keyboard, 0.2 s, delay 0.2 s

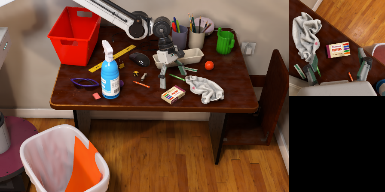R 146 1049 1336, 24 94 -24, -70 0 -71, 119. Base. Camera 1130, 1 65 76, 100 -2 0

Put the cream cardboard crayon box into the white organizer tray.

> d1 f20 s1 x11
